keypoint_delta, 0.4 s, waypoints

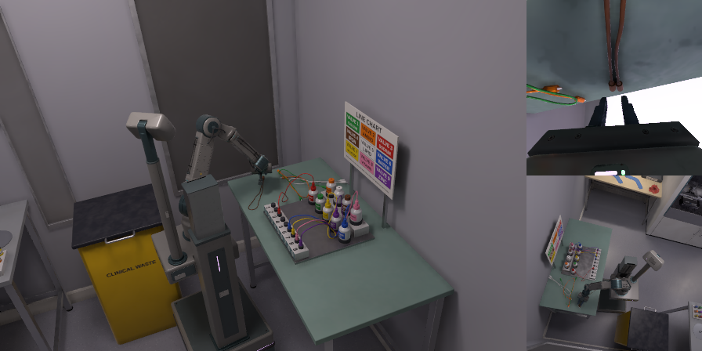R -111 1247 2038, -1 71 70, -100 -1 0, 25. Base. Camera 1295, -4 53 85, 100 9 0

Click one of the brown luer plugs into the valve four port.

R500523541502500501502500502 B500500500
